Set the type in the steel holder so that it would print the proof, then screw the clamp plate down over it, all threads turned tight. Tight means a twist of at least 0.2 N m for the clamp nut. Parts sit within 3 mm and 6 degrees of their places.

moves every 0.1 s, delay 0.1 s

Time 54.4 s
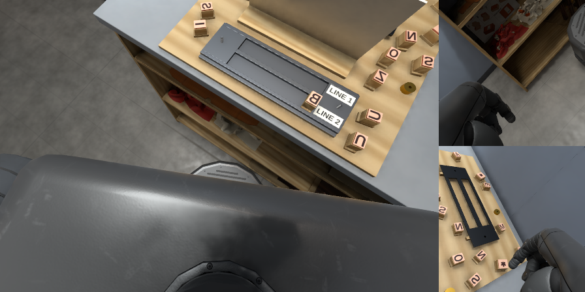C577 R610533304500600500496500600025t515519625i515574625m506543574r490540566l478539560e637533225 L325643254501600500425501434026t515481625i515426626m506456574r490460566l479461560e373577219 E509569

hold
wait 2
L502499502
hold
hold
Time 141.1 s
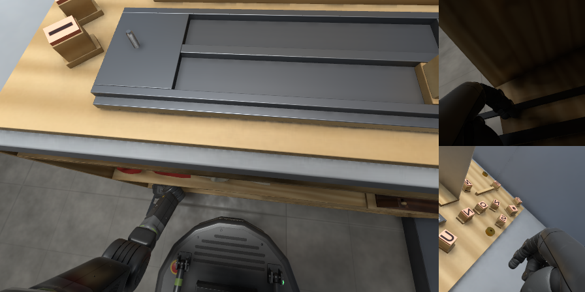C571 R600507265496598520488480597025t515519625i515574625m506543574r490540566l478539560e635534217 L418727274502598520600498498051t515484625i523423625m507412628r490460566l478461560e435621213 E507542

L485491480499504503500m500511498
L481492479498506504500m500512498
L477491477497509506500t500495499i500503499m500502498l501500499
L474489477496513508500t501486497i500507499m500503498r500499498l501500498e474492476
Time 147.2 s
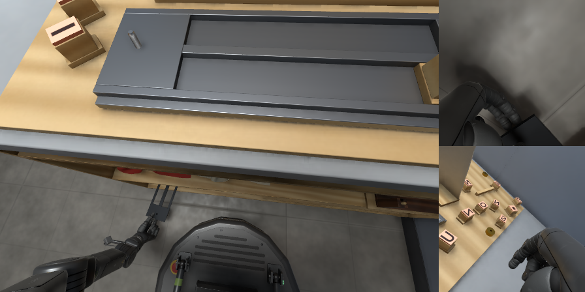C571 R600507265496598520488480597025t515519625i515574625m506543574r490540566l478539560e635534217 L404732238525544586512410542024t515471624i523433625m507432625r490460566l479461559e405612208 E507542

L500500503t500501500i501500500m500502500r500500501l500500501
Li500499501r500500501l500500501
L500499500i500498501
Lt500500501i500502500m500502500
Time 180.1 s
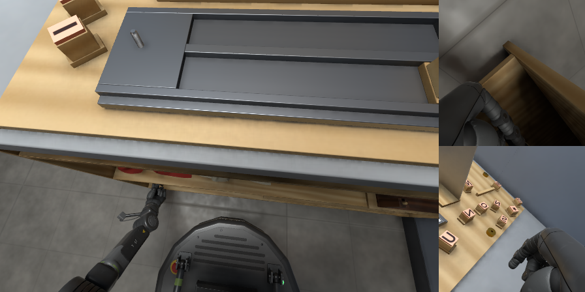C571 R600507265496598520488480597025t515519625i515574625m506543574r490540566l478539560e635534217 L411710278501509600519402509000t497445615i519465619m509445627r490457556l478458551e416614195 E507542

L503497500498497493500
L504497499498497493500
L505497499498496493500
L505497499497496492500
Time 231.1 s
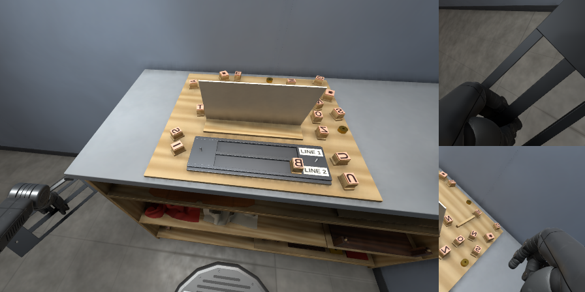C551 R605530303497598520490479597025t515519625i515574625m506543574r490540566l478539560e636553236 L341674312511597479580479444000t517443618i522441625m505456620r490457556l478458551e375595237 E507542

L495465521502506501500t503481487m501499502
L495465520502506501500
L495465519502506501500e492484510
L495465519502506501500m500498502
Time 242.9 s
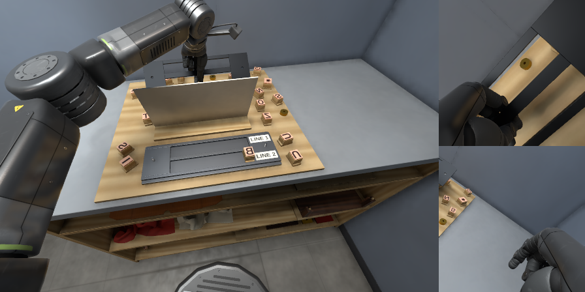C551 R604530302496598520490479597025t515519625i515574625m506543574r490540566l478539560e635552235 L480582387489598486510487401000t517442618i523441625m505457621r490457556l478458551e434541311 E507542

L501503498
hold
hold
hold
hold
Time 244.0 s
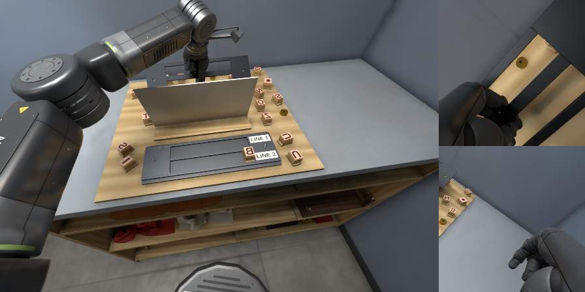C551 R604530302496598520490479597025t515519625i515574625m506543574r490540566l478539560e635553235 L480584387489598486510487401000t517442618i523441625m505457621r490457556l478458551e434542311 E507542

L499500499
L499503499
L499507498500501500500
L499509498500502500500
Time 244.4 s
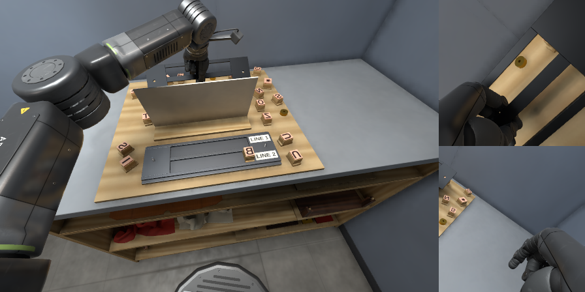C551 R604530302496598520490479597025t515519625i515574625m506543574r490540566l478539560e635553235 L480586387489598486510487401000t517442618i523441625m505457621r490457556l478458551e434543311 E507542

L499510498
L499510498501501500500
L498510498
L498509498
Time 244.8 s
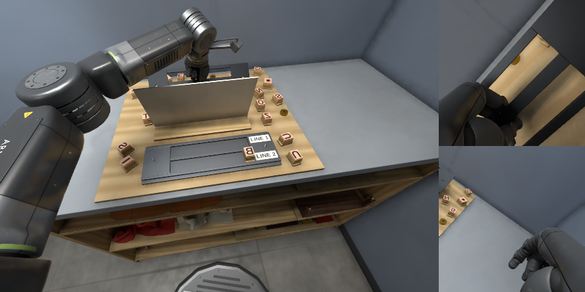C551 R604530302496598520490479597025t515519625i515574625m506543574r490540566l478539560e635552235 L480590386488598486508487401000t517442618i523441625m505457621r490457556l478458551e433545311 E507542

L499506498
L499504499
L499503500
L499502501
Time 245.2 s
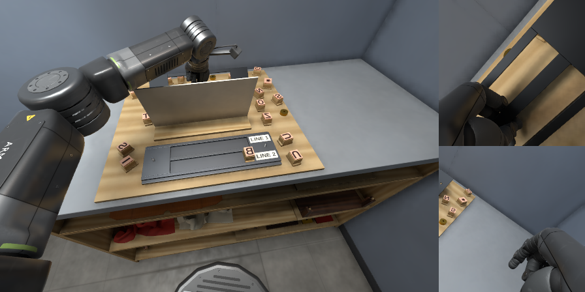C551 R604530302496598520490479597025t515519625i515574625m506543574r490540566l478539560e635552235 L480594386488598486508487401000t517442618i523441625m505457621r490457556l478458551e432547311 E507542

L499502501
L499502501
hold
L499500499t504480486i497518492m500497502
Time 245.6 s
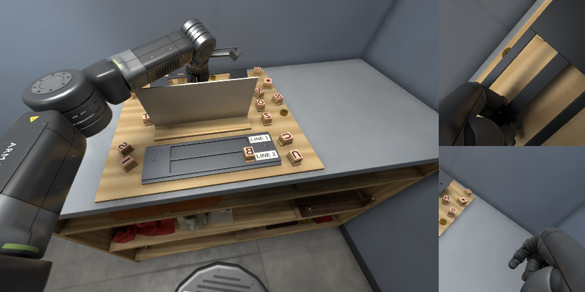C551 R604530302496598520490479597025t515519625i515574625m506543574r490540566l478539560e635553235 L480595387488598486508487401000t517442618i523441625m505457621r490457556l478458551e433548312 E507542

Lt501493496i499506498m500499501
Lt500501500i500499500m500499500
Lt500502500m500498501
Lt500501500m500499500
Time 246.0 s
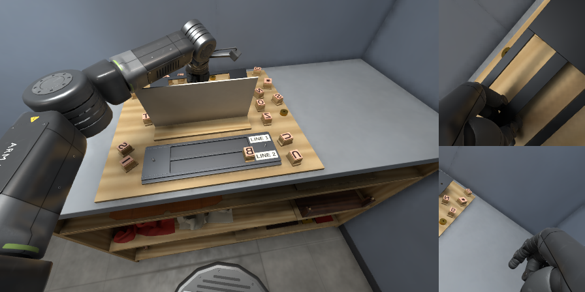C551 R604530302496598520490479597025t515519625i515574625m506543574r490540566l478539560e635552235 L480595387488598486508487401000t517442617i524438625m505456621r490457556l478458551e433548311 E507542

Lt500502501i499501500m500498501
Lt500504501i499498500m500496501
L499498500t500506501m501494501
Lt500504501
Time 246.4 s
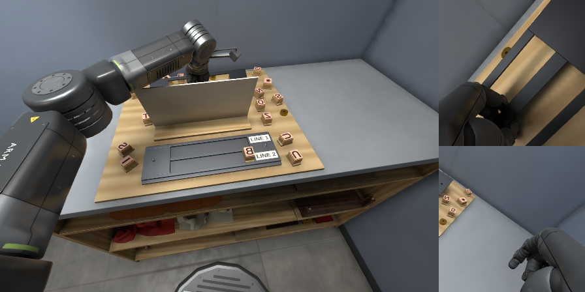C551 R604530302496598520490479597025t515519625i515574625m506543574r490540566l478539560e635552235 L480595387488598486508487401000t518444617i523436626m505454621r490457556l478458551e433548311 E507542

L499498501t498513504i500498500m501486503r500501504l500501503
L499498501t497516506m501484504
L498498502t497519505i501496500m501482503r500503504l501503504
L498498502t498514503m501488502r500501505l501501505
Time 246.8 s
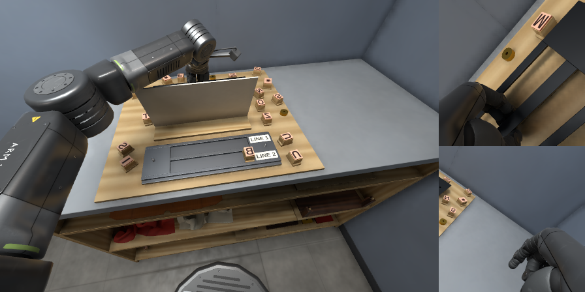C551 R604530302496598520490479597025t515519625i515574625m506543574r490540566l478539560e635552235 L480596388488598486508487401012t516460623i523433626m507435625r490459560l478460554e433548312 E507542

L498498503t499511502i500496500m500491500
L499499503t500508501i500496500m500498500r500500504
L499499503m499501500r500500502l500500502
L499499503t500505500i500498500m499501500r500500502
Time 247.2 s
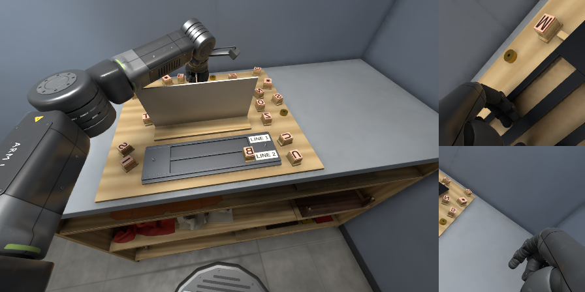C551 R604530302496598520490479597025t515519625i515574625m506543574r490540566l478539560e635553236 L480595390488598486508487401027t515471624i524429626m507429625r490460565l479460558e434548312 E507542

L498499504i500501500
L497499504t500504500i500501500m500498500
L498500504i500502500
L498500503
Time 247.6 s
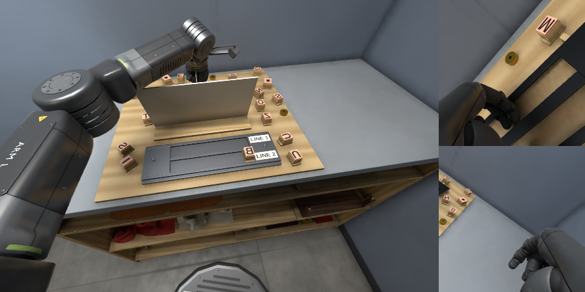C551 R604530302496598520490479597025t515519625i515574625m506543574r490540566l478539560e635553236 L479595392488598486508487401032t515476624i524429626m506431625r490460566l478461559e437548312 E507542

L499499502m500497501
L498499502
hold
L499499501
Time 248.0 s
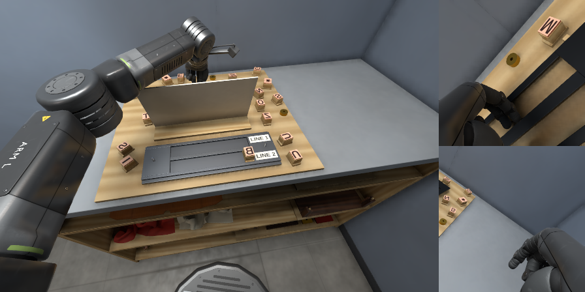C551 R604530302496598520490479597025t515519625i515574625m506543574r490540566l478539560e635553236 L479595393488598486508487401032t515477624i524430626m506430625r490460566l478461559e438548312 E507542

L499498500
L499495500
L499490500
L499485500m501500500
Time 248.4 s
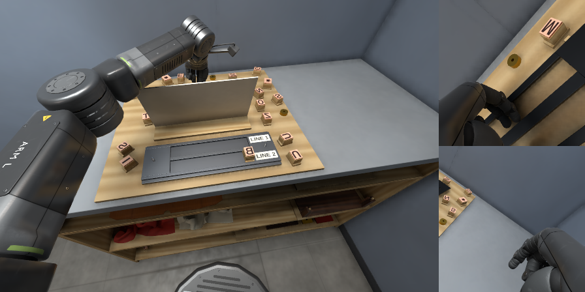C551 R604530302496598520490479597025t515519625i515574625m506543574r490540566l478539560e635553236 L479594393488598486508487401033t515477624i524430626m506428626r490460566l478461559e438548312 E507542

L499481500m500501500
L498478499
L497476499e503485499
L496476499
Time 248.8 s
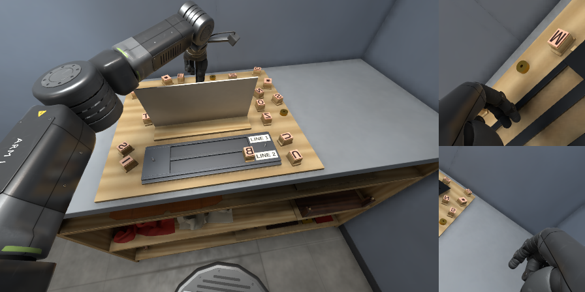C551 R604530302496598520490479597025t515519625i515574625m506543574r490540566l478539560e635552236 L479587393488598486508487401032t515477624i524430626m506429626r490460566l478461559e439545312 E507542

L495478498
L494481498
L494486498
L496492499
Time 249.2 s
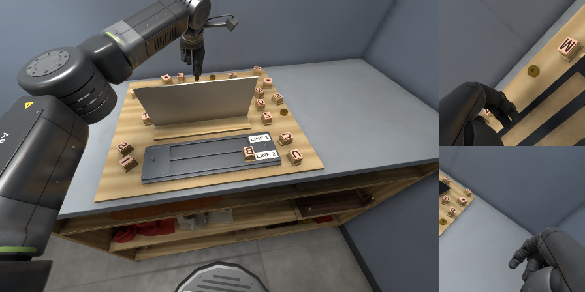C551 R604530302496598520490479597025t515519625i515574625m506543574r490540566l478539560e635552236 L477578393488598487508487401032t515477624i524430626m506429626r490460566l478461559e439539311 E507542

L497497499
L498498499
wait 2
Lt500501500i500498500m500501499
Lt500508502i499489502m499509494
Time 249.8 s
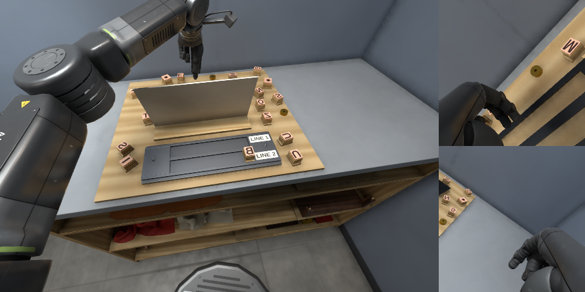C551 R604530302496598520490479597025t515519625i515574625m506543574r490540566l478539560e635552236 L477577393488598486508487401032t515477624i524430626m506429626r490460566l478461559e438539311 E507542

Lt500521502i496477502m499520479
Lt500529499i494474499m500525461
Lt500526497i494478496m501516460
Li495487496m501504476
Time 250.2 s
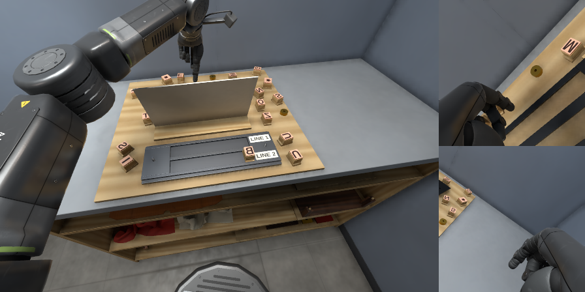C551 R604530302496598520490479597025t515519625i515574625m506543574r490540566l478539560e635552236 L477577393488598486508487401057t515501626i519404627m505455593r490460566l478461559e438539311 E507542

Lm501502491
Lm500500495
hold
hold
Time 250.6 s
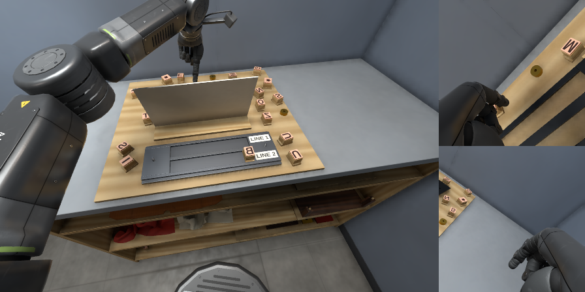C551 R604530302496598520490479597025t515519625i515574625m506543574r490540566l478539560e635552236 L477577393488598486508487401071t515512623i515396624m506457575r490460566l478461559e438539311 E507542

hold
L495498498t500493502i500502501
L490497497t500488501i500508501
L483495497501500499500t500485501i500512501
L478494496t500489500i500512500
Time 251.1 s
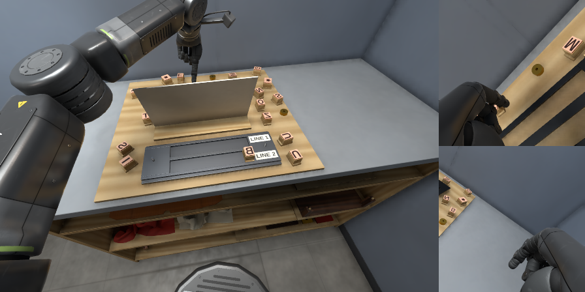C551 R604530302496598520490479597025t515519625i515574625m506543574r490540566l478539560e635552236 L475577392488598486508487401063t515506625i515400625m506456574r490460566l478461559e436539311 E507542

L472493495501501498500t500489500i500511500
L467493494502501498500t500488500i500512500
L461492493502500498500t500498500i500501500
L456492492502500498500t501490499i501510499m500500499r500500499l501500499e461497488
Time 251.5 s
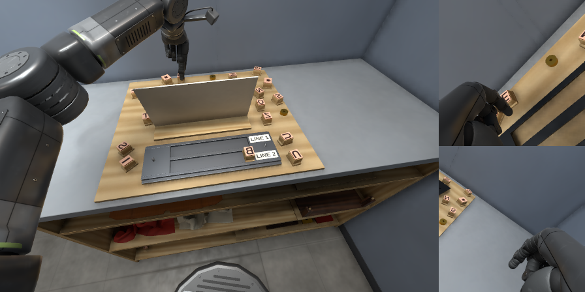C551 R604530302496598520490479597025t515519625i515574625m506543574r490540566l478539560e635552236 L465574391490599489507489401039t515490625i515416626m506456574r490460566l478461559e425539309 E507542

L452491491502500498500t500500499i500502500m500501500r500501500l501500500e460499486
L448491489502500498500t500497500i500505500e458501482
L446492489501500498500t500494500i500508500r500500501e460504480
L445492489502500498500t501480497i502521496m500500497r500499498l500500498e463502480
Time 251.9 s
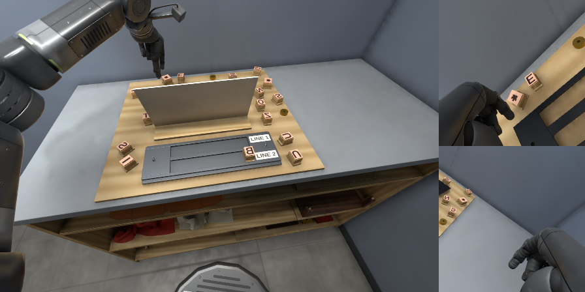C551 R604530302496598520490479597025t515519625i515574625m506543574r490540566l478539560e635553236 L446572388493599492507492401032t515486624i515421625m506457574r490460566l479461559e408539303 E507542

L446494487t500499500i500501500m500499500r500499500l500501500e465504478
L445494486502499498500t500506501i499492501l500500501e465504475
L446495486r500500501
L446496486501499498500m500500501
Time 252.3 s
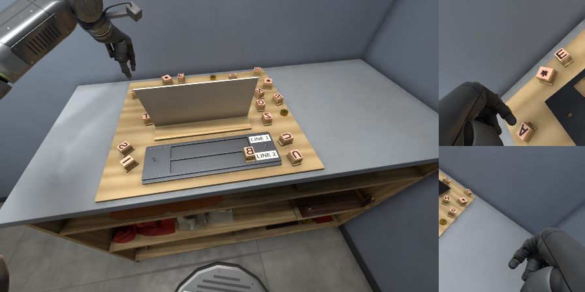C551 R604530302496598520490479597025t515519625i515574625m506543574r490540566l478539560e635553235 L424569383495600494507495400023t515480624i516427625m506456573r490459566l479461559e393541293 E507542

L446497485501499499500
L446497484502499499500
L448498483
L448499482501499499500
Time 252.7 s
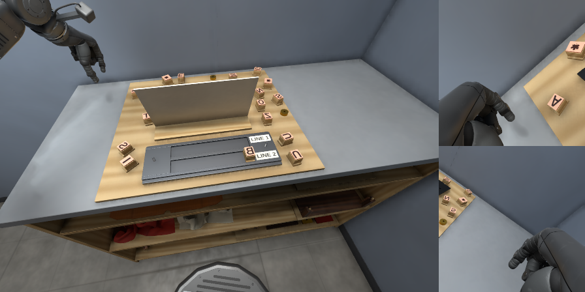C551 R604530302496598520490479597025t515519625i515574625m506543574r490540566l478539560e635553236 L402568377497600496509497400029t515483625i515423626m506456574r490459566l479461560e382543283 E507542

L448500482501499499500e482502475
L448500481501499499500
L448501480501499499500
L449503478501499499500
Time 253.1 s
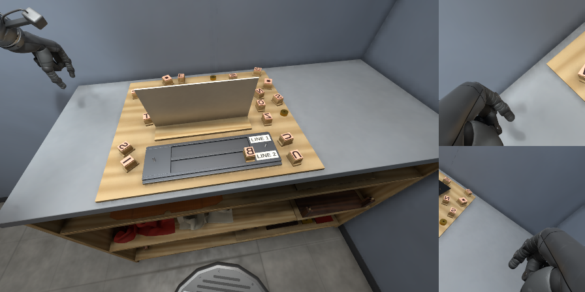C551 R605530303496598520490479597025t515519625i515574625m506543574r490540566l478539560e636553236 L380569370499600498510498400029t515484625i515423626m506456574r490459566l479461560e374545273 E507542

L450503477501498499500
L452503477501498500500
L455505477501498500500
L459505477501498500500
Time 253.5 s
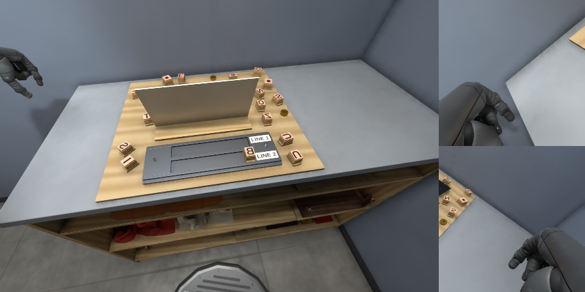C551 R605530303497598520490479597025t515519625i515574625m506543574r490540566l478539560e636553236 L358571359500600499512499401029t515484625i515423626m506456574r490459566l479461560e369547262 E507542

L465505478500498500500
L471505480500498500500
L477505483
L481504485500499500500
